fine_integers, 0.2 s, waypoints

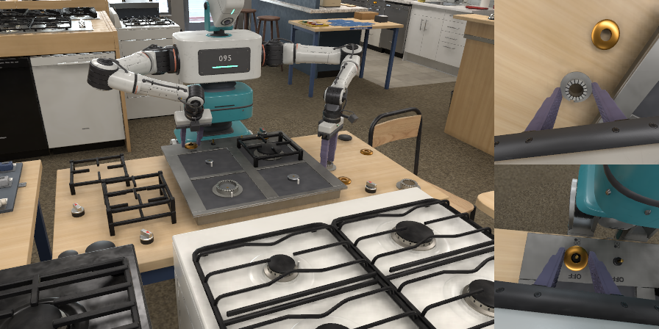R 190 -154 870, -50 1 -87, 4 100 0, 48. L 422 321 826, 0 0 -100, 61 -79 0, 62. Base. Camera 1678 -459 1529, -84 30 -45, 33 94 2
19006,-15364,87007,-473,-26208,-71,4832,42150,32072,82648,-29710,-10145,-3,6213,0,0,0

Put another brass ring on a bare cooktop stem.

19005,-15359,86654,-473,-26219,-74,3845,42139,32091,81884,-29716,-10152,-25,6213,-12,0,0
